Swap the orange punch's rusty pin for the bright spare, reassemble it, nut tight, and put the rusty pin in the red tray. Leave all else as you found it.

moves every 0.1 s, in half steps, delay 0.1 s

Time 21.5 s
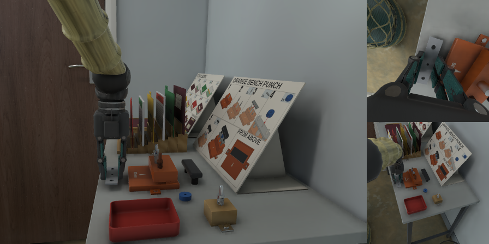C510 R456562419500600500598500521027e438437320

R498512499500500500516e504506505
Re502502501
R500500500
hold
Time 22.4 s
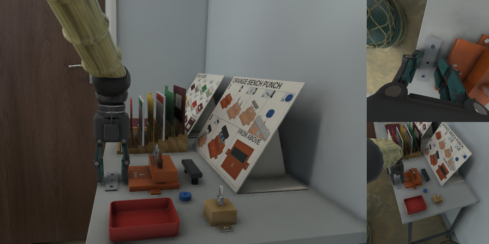C510 R456559419500600500598500521044e438436320

R508404503e470472469
R532404502e475480472
R559418500500500500478e489492481
R584452499e507512493
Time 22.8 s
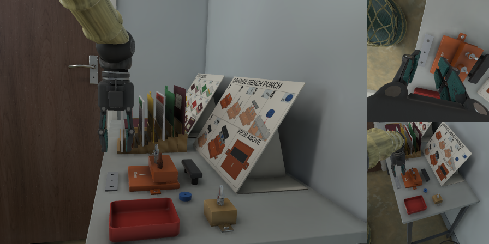C510 R463539419500600500598500521044e432432314

R600480500e521524504
R595500499498500499500e527530513
R581508500
R550524499
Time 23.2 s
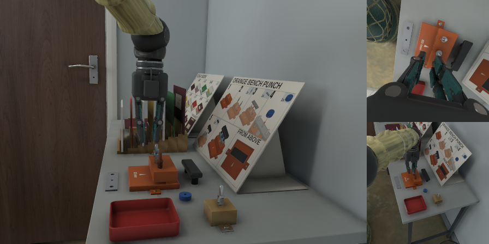C510 R481537418500600500598500522022e436436315

R522540500
R506546502
R502542501e514518504
R500524500
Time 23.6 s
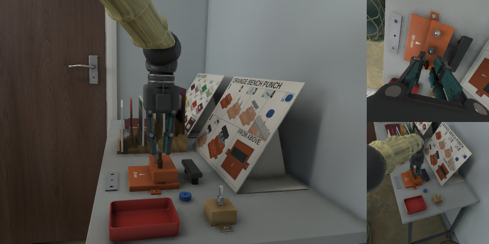C510 R486545418500600499598500521022e440440318

hold
hold
R499500502500500500478
hold
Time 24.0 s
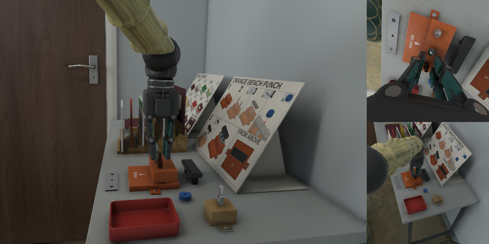C510 R486547418500600500598500521015e441442318

hold
hold
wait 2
R500482500
R498464499
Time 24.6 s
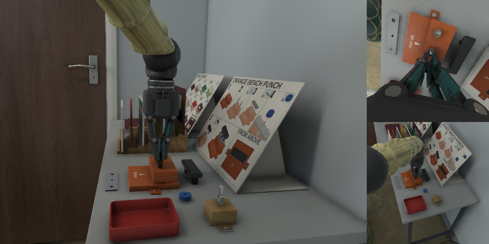C510 R486547418500600500598500521006e441442318

R499450494499500502500
R500450486497500508500
R501472461496500521500e503516469
R503498433493500533500e517540459
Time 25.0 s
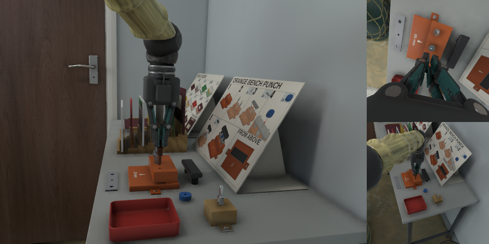C510 R485538417498600499598502521006e438439316

R506514413492500542500e521552459
R504518408490500546500e523554465
R503520407489500547500e523554472
R503520407489500547500e524552477
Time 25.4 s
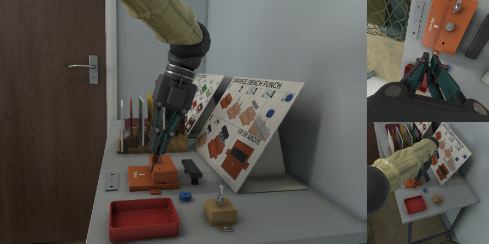C510 R486539397466594493592535520006e443451305

R504520408489498547500e524552482
R504518412489498543500e521550485
R504516431490500534500
R502510452494500525500
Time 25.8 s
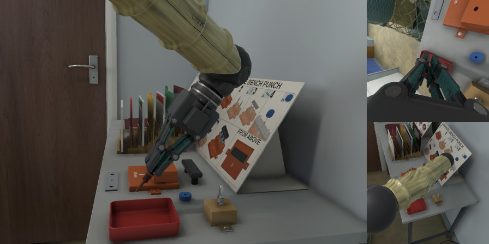C510 R487543380440579488577561517006e447459301

R499504476496498514500
hold
hold
hold
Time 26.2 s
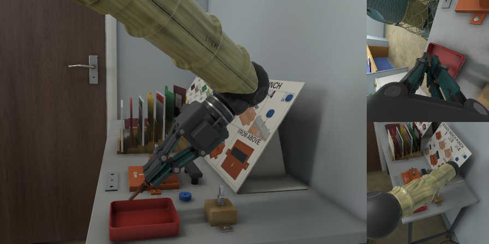C510 R487544373431571485569571516006e448463301

R501520503
R502542504
R501550506498502499500
R501544506
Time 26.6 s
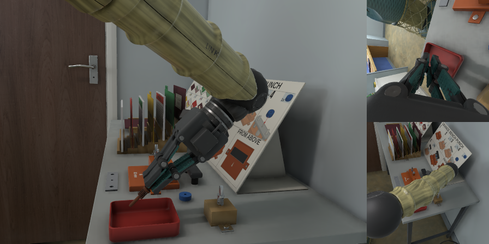C510 R487549373431571485569571516006e449465302

R501528503e509520501
R502514501500500500515e504512498
R500504500e501504498
hold
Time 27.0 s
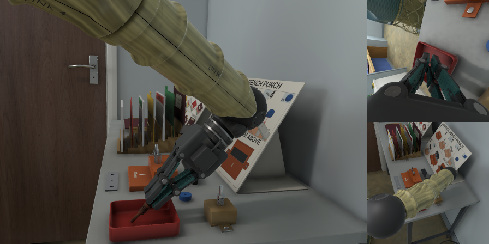C510 R488556374431571485569571515006e451469303

hold
hold
hold
R514484504
